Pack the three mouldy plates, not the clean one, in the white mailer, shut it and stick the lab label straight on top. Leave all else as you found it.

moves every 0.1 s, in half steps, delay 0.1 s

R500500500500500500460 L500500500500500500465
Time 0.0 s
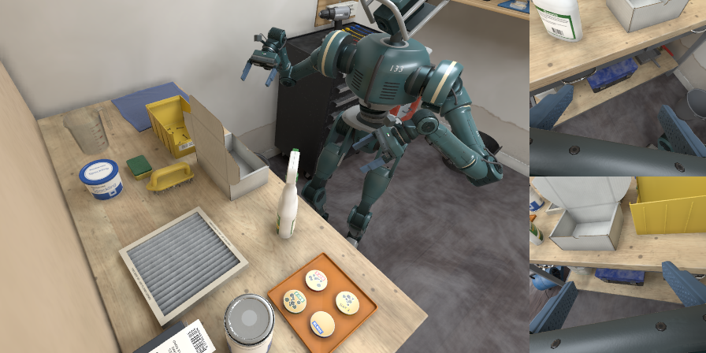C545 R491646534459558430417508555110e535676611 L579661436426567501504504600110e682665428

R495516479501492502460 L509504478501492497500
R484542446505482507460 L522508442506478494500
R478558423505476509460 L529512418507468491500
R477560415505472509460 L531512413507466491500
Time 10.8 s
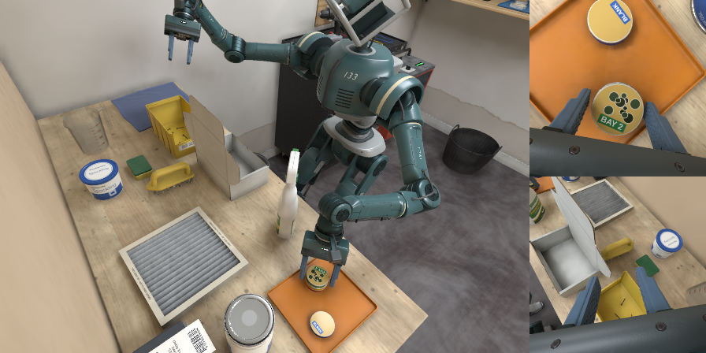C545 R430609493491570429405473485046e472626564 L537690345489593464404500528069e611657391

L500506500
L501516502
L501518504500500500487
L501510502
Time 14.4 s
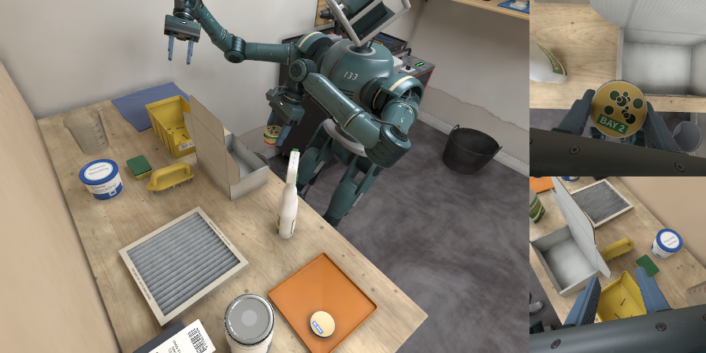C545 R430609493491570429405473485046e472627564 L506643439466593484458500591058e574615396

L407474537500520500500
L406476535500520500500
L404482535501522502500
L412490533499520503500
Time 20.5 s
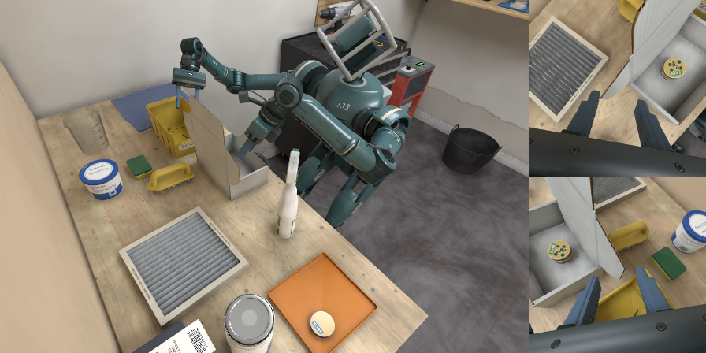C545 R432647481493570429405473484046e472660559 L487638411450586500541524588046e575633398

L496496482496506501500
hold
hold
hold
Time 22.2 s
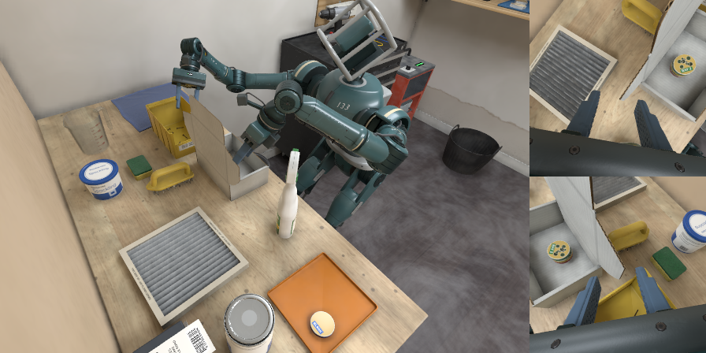C545 R432647481492570429405473483046e472659561 L486637406449586501545526585046e580625399

Re504468530
Re503466527
R500500500e505466526
R502500499500500500500e507464525
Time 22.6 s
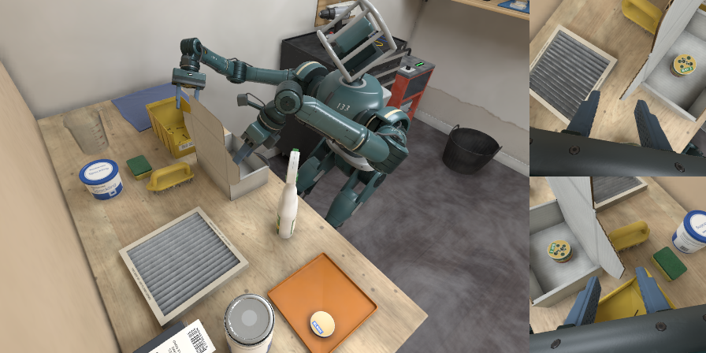C545 R432647481493570429405473483046e472651568 L486637407449586501545526585046e580625399

Re507466521
Re508466518
R501500502e507466514
Re510468516
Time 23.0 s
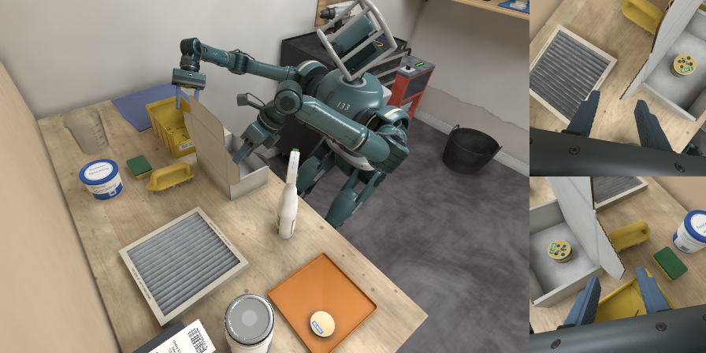C545 R432647481493570429405473483046e474644573 L486637406449586501545526585046e580625399

hold
hold
hold
R492526484507502491500 L489528506506500492500
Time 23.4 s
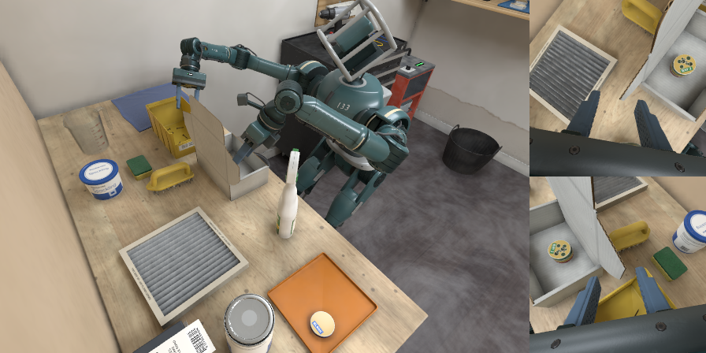C545 R432647481493570429405473483046e475640575 L486637407449586501545526585046e580625399

R489552468513502483500 L479558512513502483500
R496564459516500480500 L475572513516502480500
R512556466516500480460 L482564517514500480460
R532530493514504480460 L509536525514496480460
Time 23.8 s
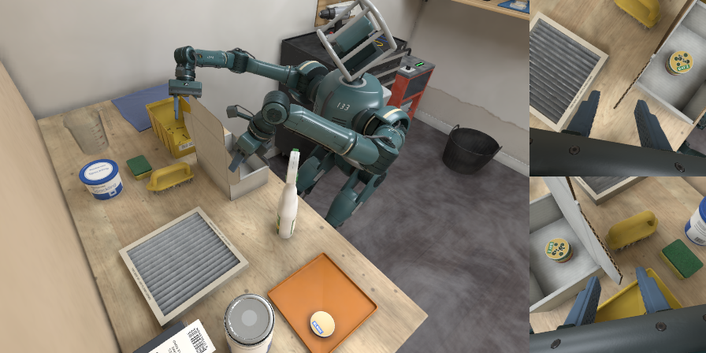C545 R430656476500576435403485482046e473641566 L482647409458590508548515586046e574628401

R540510518514510480460 L530512532514492480460
R535500522509520489500 L531498529511480488500
R527500512503530497500 L519498523505470496500
R519500506500534500500e507488540 L510500516500466500500
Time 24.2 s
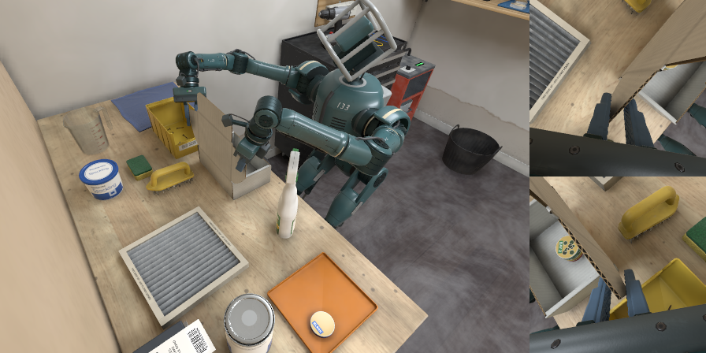C545 R438660476506581441401499489015e473640566 L486651415469594515542500591014e572629401

R515500506500536500500 L508500512500464500500
R509502507499540498500 L509500507502460499500
R508502506500540500500 L509500507502460499500
R508502504500540500500 L505500509500460500500
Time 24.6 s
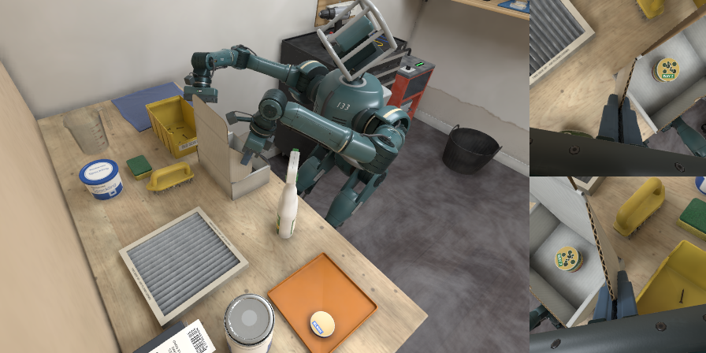C545 R443660476492581442401500514002e475638573 L488651419466594506518500598002e575627401

R507502502500540500500 L503498509502460499500e505480507
R507500502500540500500 L501498510502462499500
R508500499501540502500 L501498510502462499500
R508502497501540502500 L499498511502460499500
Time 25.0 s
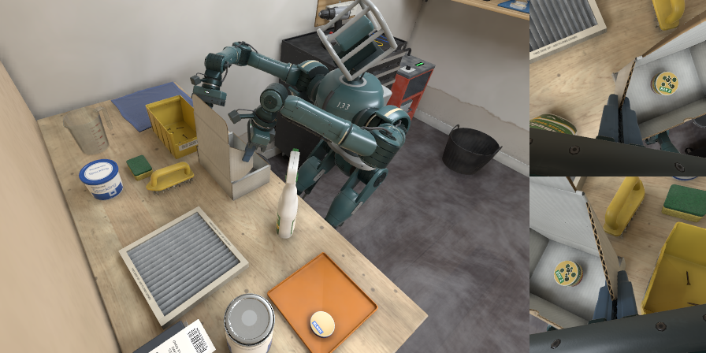C545 R446660476477581446408501540002e476635575 L488652422466594497491500600002e575623402

R507502495503540501500 L498498511502460499500
R506502494503540501500 L496498512502462499500
R506502494503540501500 L494498513500462500500
R506502492503538501500 L491498511500462500500
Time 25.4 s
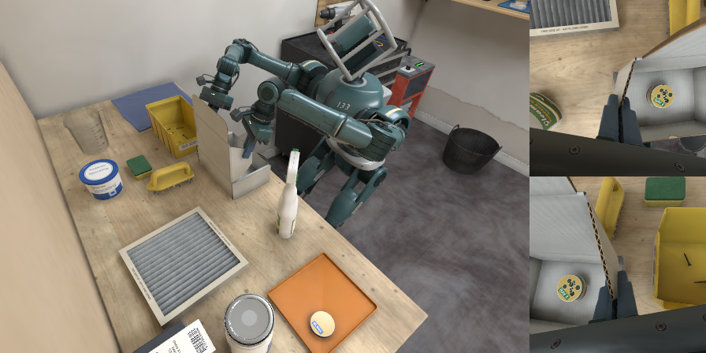C545 R449660474463581454423501564002e477630571 L487652426468594488464500593002e573620406

R507502491501538504500e508472461 L491498511501462502500
R507504491499534504500e508474468 L496500512499466504500
R507506495497528510500 L500504513496472508500
R508514504489518518500 L507510514489484517500
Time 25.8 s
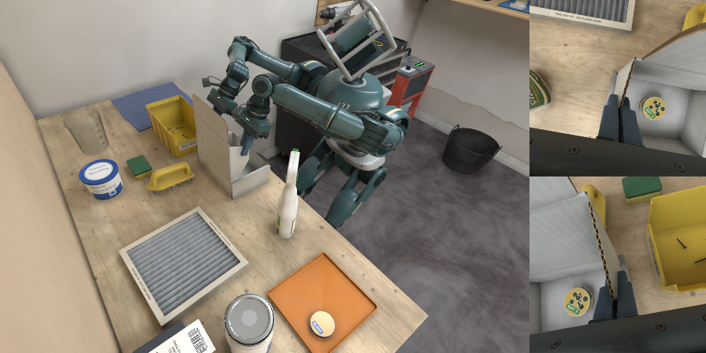C545 R451660471452580465443502582002e478625564 L486652429471593479440500580002e569617410

R510520509484506527500 L518516515483494525500
R510522511483502529500 L522520516482500527500
R508524512483500529500 L522522514482500527500
R506526511485498529500 L521524512481502526500e528492488
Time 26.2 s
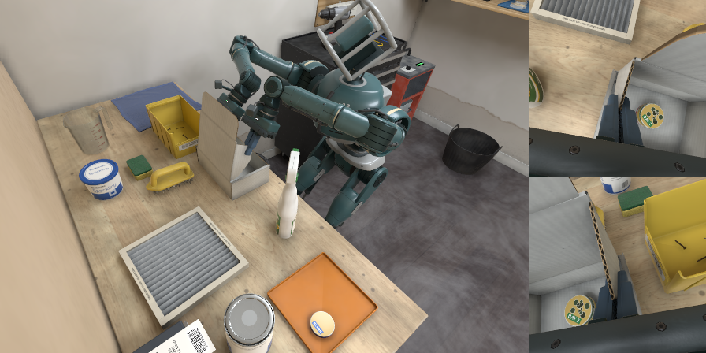C545 R454663472437566459448503585002e478627568 L489655432457584466435498576002e574616408

R504526511485496529500 L520526510481506526500
R504528511485494531500 L520528508479508524500
R503526509488496527500 L517528507480506522500
R500518506493498515500e498512505 L510518505490504514500
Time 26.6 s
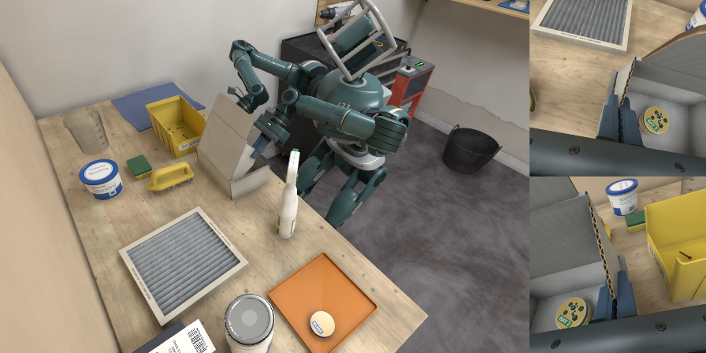C545 R456668474426543448444503583002e476634573 L493660434440566455439499579002e579615405

Re500502500 L505508502
L503502501
hold
L503502501504500499518
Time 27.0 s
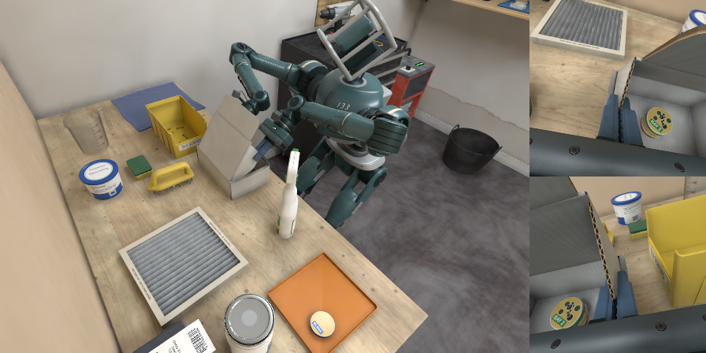C545 R456669475424534445442501581002e476636574 L494662434435559452441499580002e579615405

hold
hold
hold
L501496504499502498500
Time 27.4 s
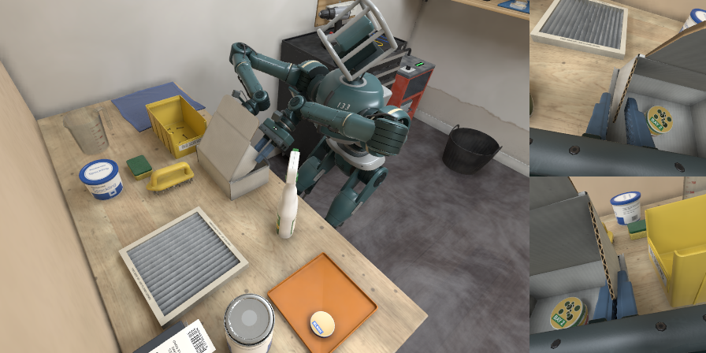C545 R456669475424535446442501582002e476636574 L495663435435560453441499580020e579616405

L524478519495510493500
L544460536494518487500
L542462534490522484500
L528474526489526481500e527478505
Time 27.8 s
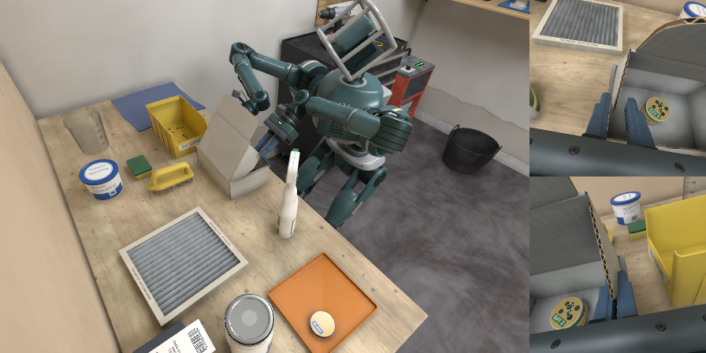C545 R456669475424535446442501582002e476636574 L500658439435562456447504584020e582613405

L520480521488528479500
L517480519488528479500
L513476519488528479500
L508470518488528479500
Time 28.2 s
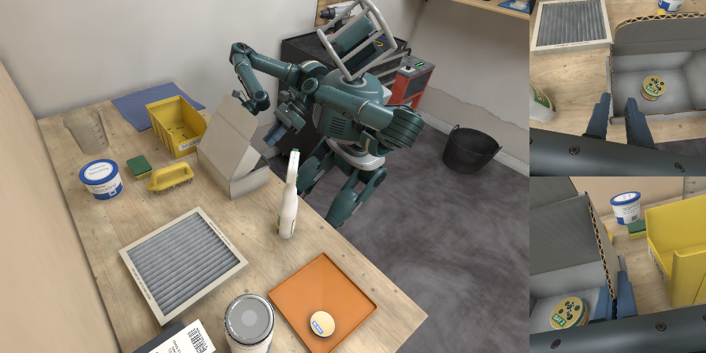C545 R456669475424535446442501582002e476636574 L505653444437568464467518592020e587609405

L501460516488528479500
L495448517487528481500
L491440516487530481500
L486438515488530479500
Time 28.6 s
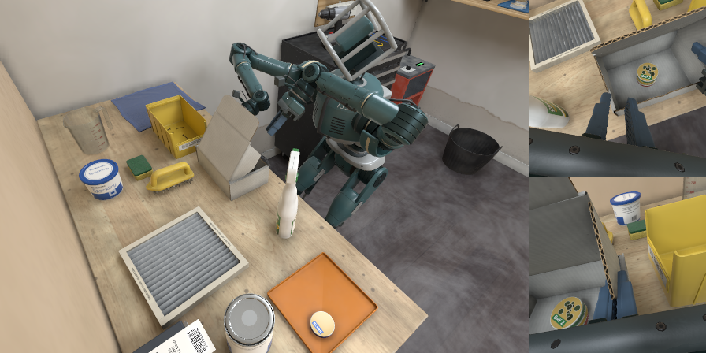C545 R456669475424535446442501582002e476636574 L506644448441575470491530595020e588607407

L482440515488528479500
L474446511487526481538
L456460501488526483500
L437472490490524482500
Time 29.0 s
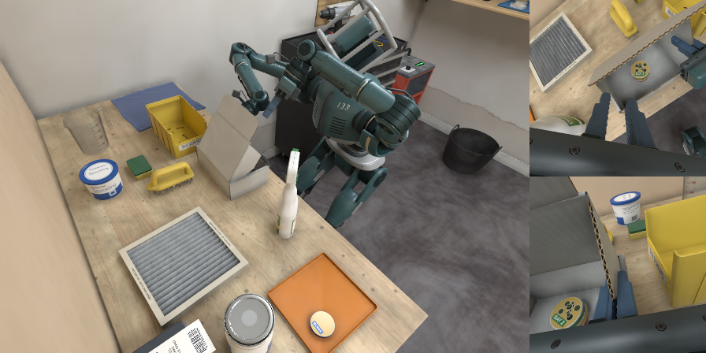C545 R456669475424535446442501582002e476636574 L502631451447581476516538591025e583604413

L424482482490524482500
L419488481488524485500
L432498488488524485500
L450508496488524485500
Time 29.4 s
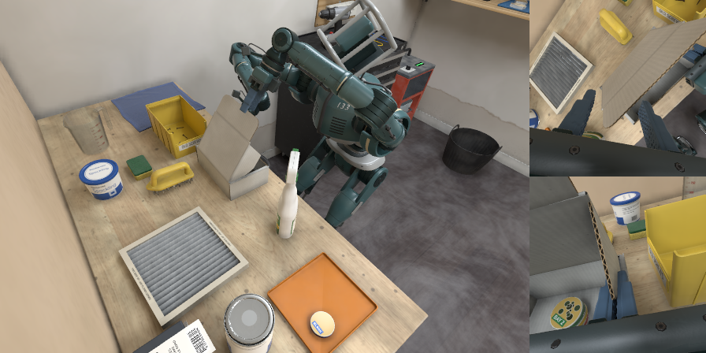C545 R456669475423535446443501582002e476636574 L487626448454586479538541583058e571605421

R501506497 L472524510488526483500
L487542524487528481510
L489556529488528483500
L486562528488526485500
